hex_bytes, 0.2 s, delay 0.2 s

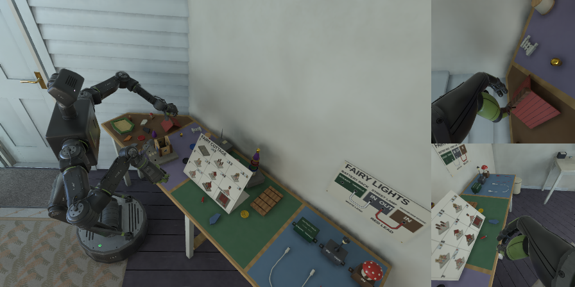R -176 979 761, 35 79 50, 63 20 -76, 6, tips 15 37 124, 24 57 126, 6 57 125, -10 40 66, -21 39 60. L -252 1181 1480, -23 88 41, -87 0 -48, 28, tips 15 -25 124, 24 -69 126, 6 -69 125, -10 -41 66, -21 -39 60. Base. Camera 2102, 5 70 71, 100 -7 0

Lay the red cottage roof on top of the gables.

800800800800800800F0D80080080080080080080080080080080080080080080082E8048F6800800800B3E800800800800800800800800800800800800800800800800800800
